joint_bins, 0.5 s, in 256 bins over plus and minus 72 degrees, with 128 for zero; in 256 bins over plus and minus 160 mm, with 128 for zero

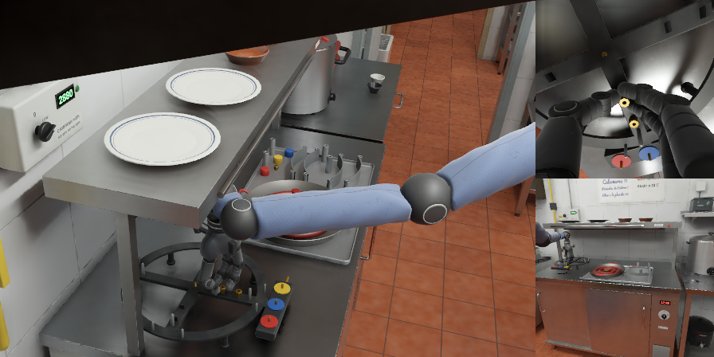R joints 56 5 -3 36 69 -96 72, 1011 -400 72, -1 1 -100, -81 -59 1, 2, tips 0 -17 176, 15 -1 171, -15 15 179. Torso joints 937. Base. Camera 1214 727 1070, -23 -83 -51, -97 23 5

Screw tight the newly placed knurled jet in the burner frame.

128 128 128 128 128 128 128 33 128 124 129 128 142 133 128 133 128 128 128 128 128
